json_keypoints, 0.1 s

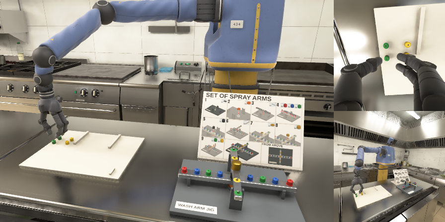R 661 -904 69, 0 1 -100, 16 99 1, 36, tips 0 -30 176, 15 29 178, -15 29 178. Base. Camera 1563 -193 565, -92 -17 -36, -18 98 0
{"arm": {"points": [661.4, -905.1, 188.8, 656.7, -931.6, 68.5, 665.7, -876.2, 69.0], "thumb": [0.0, -30.0, 176.3], "index": [15.2, 28.7, 177.9], "middle": [-15.2, 28.8, 178.2]}, "base": [0.0, 0.0, 0.000]}

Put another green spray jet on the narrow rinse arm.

{"arm": {"points": [659.7, -912.6, 181.3, 655.1, -940.0, 61.3, 664.1, -884.5, 61.4], "thumb": [0.0, -29.2, 176.5], "index": [15.2, 29.0, 178.3], "middle": [-15.2, 28.9, 178.2]}}
